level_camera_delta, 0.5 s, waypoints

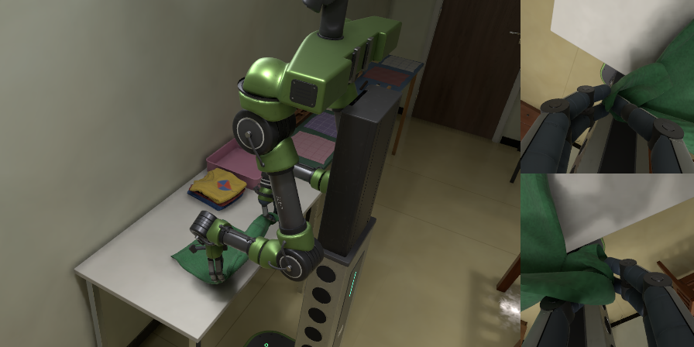R 148 1195 1487, 32 95 -3, 68 -20 70, 0, tips 0 -4 146, 12 5 148, -12 4 146. L -48 1196 1154, 18 95 -26, 14 23 96, 0, tips 0 10 144, 12 -5 147, -12 -4 146. Base. Camera 1328, 4 55 83, 100 -8 0

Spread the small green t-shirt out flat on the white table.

R509516496t500525485i500479488m500482490 L509515494500501500500t500478488i500518490m500517490 B500500500
